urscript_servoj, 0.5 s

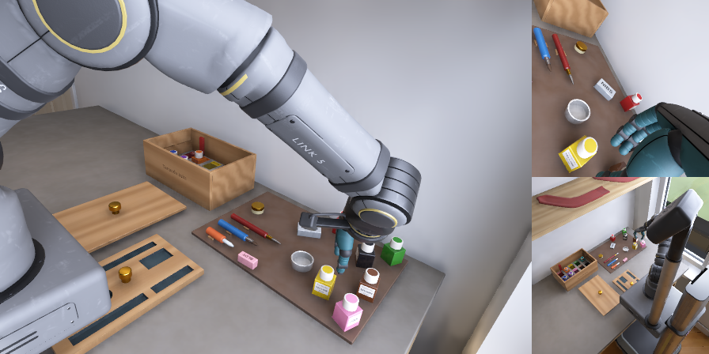R joints 59 47 16 83 34 47 -100, 466 -287 115, 0 0 -100, 88 48 0, 30, tips 13 18 105, 18 60 105, 3 61 106. Torso joints 574. Base. Camera 47 -443 472, 70 55 -46, 65 -75 9
servoj([1.0260, 0.8199, 0.2772, 1.4554, 0.5974, 0.8254, -1.7447])
rq_move(159)
set_thumb([0.013, 0.018, 0.105])
set_index([0.018, 0.060, 0.105])
set_middle([0.003, 0.061, 0.106])
set_torso([0.574])
set_base([0.000, 0.000, 0.0000])

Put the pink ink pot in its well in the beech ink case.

servoj([1.0712, 0.9226, 0.2530, 1.3363, 0.5795, 0.8769, -1.7850])
rq_move(158)
set_middle([0.003, 0.062, 0.106])
set_base([0.000, 0.000, -0.0001])
